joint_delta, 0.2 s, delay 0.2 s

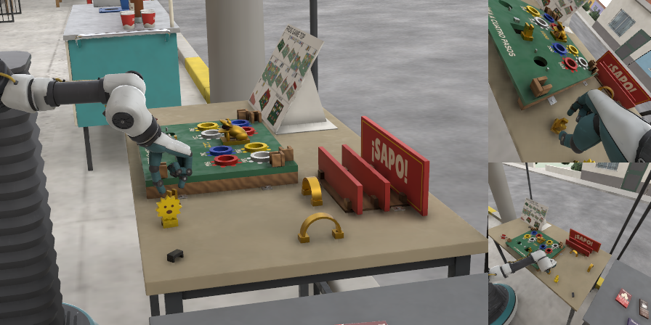R joints 19 47 66 71 -67 -50, 468 -525 55, 0 0 -100, 89 46 0, 21, tips 15 22 124, 16 72 125, 6 44 74, -10 41 66, -21 39 60. Torso joints 424. Base. Camera 350 -2044 600, 17 93 -31, 98 -20 -4

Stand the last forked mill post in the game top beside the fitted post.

R509479462490519470492t500506500i500494500m500500500r500500499l501500500 B500500500
